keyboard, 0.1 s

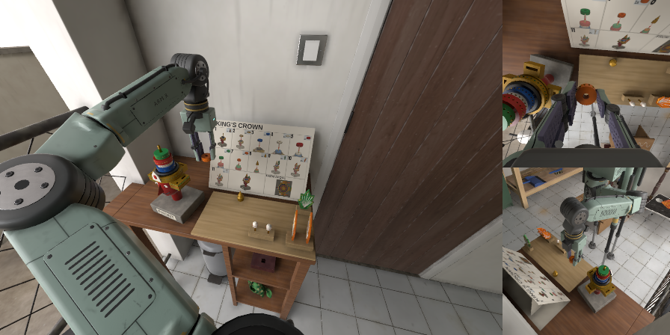R -149 323 491, 0 100 1, 99 0 -14, 32. Camera 568, 0 61 79, 100 0 0

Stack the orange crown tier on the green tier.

> a11 r20 s3 q1 x11
